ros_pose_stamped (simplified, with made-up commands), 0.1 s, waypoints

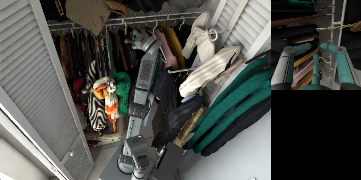R 316 -463 1514, 64 -61 -47, -15 -70 70, 32, tips 0 -24 146, 21 12 147, -21 12 146. Camera -95 377 2222, 25 -56 -79, -87 -49 7
pose: {position: {x: 0.3160, y: -0.4631, z: 1.5136}, orientation: {x: 0.855, y: 0.067, z: 0.343, w: 0.384}}
gripper: {position: 0.0319}
thumb: {thumb_x: 0.0000, thumb_y: -0.0239, thumb_z: 0.1465}
index: {index_x: 0.0206, index_y: 0.0116, index_z: 0.1466}
middle: {middle_x: -0.0211, middle_y: 0.0122, middle_z: 0.1464}

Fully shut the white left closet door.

pose: {position: {x: 0.3086, y: -0.3990, z: 1.5251}, orientation: {x: 0.859, y: 0.102, z: 0.318, w: 0.387}}
gripper: {position: 0.0325}
thumb: {thumb_x: 0.0000, thumb_y: -0.0239, thumb_z: 0.1470}
index: {index_x: 0.0210, index_y: 0.0119, index_z: 0.1468}
middle: {middle_x: -0.0216, middle_y: 0.0124, middle_z: 0.1468}
